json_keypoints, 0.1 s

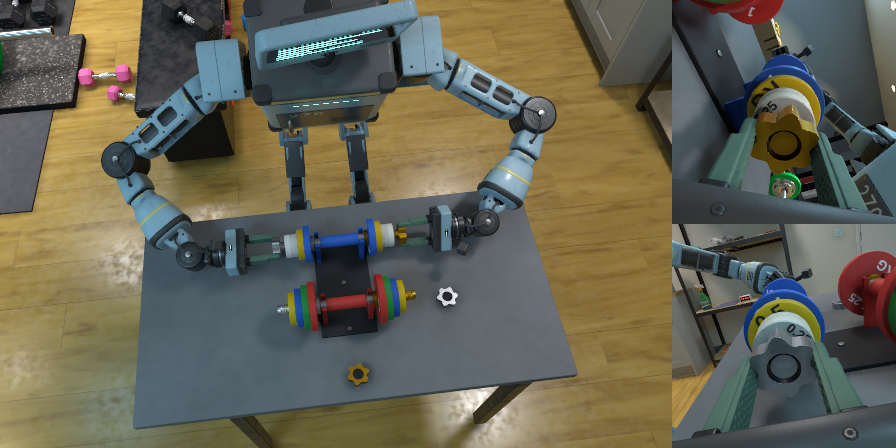R 462 -168 885, -1 100 0, 100 1 2, 45. L 460 164 885, 1 -100 -1, -54 -1 84, 45. Base. Camera 1122 -49 2151, -49 3 -87, 11 99 -2
{"right": {"points": [462.5, -288.3, 885.0, 429.2, -168.5, 884.4, 494.0, -168.0, 885.9]}, "left": {"points": [458.4, 284.3, 886.0, 442.3, 163.8, 912.3, 477.6, 164.7, 857.9]}, "base": [0.0, 0.0, 0.000]}

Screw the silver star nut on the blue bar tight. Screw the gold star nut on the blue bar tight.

{"right": {"points": [462.4, -287.5, 885.2, 436.8, -167.6, 897.3, 486.2, -167.3, 873.0]}, "left": {"points": [458.9, 284.4, 887.3, 435.2, 164.2, 898.8, 483.0, 164.8, 871.6]}, "base": [0.0, 0.3, 0.000]}
